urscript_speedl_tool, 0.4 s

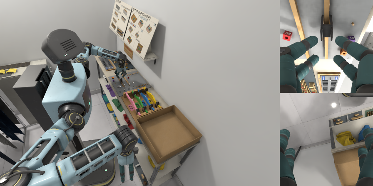R -20 659 244, 0 100 0, -20 0 98, 112, tips 19 -66 131, 19 66 131, -19 66 131, -19 -66 131. L -138 794 1116, -12 97 23, -89 0 -46, 26, tips 19 22 131, 19 -21 131, -19 -21 131, -19 21 131. Base. Camera 874, 5 67 74, 100 -7 0

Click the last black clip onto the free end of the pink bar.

speedl(in_tool([0.000, 0.000, 0.000, 0.00, 0.00, 0.00]), a=5) # right
rq_move(0) # right
set_thumb([0.000, 0.000, 0.000]) # right
set_index([0.000, 0.000, 0.000]) # right
set_middle([0.000, 0.000, 0.000]) # right
set_ring([0.000, 0.000, 0.000]) # right
speedl(in_tool([0.009, 0.000, 0.032, 0.00, 0.00, 0.00]), a=5) # left
rq_move(218) # left
set_thumb([0.000, -0.012, 0.002]) # left
set_index([0.000, 0.014, 0.000]) # left
set_middle([0.000, 0.014, 0.001]) # left
set_ring([0.000, -0.011, 0.000]) # left
set_base([0.000, 0.000, 0.000])
